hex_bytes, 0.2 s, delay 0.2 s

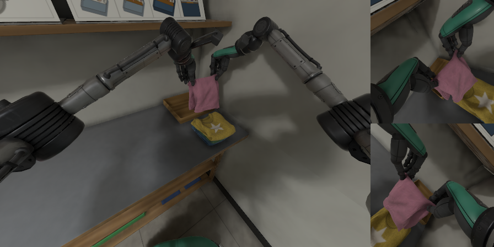R 134 215 549, -13 99 11, -74 -17 65, 3, tips 14 34 124, 21 52 126, 2 52 127, -13 47 122, -28 49 109. L 34 217 497, 20 97 16, -2 16 -99, 2, tips 17 -36 125, 21 -55 127, 1 -51 127, -13 -47 122, -27 -48 109. Base. Head -9 34. Camera 1282, 1 68 74, 100 -2 0

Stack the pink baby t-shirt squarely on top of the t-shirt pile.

7967FF8077EF7FF7E8FFF80080080080080080080080080080080080080080080083D7BE8257EE7FF7EEFEA800800800800800800800800800800800800800800800800800800800800
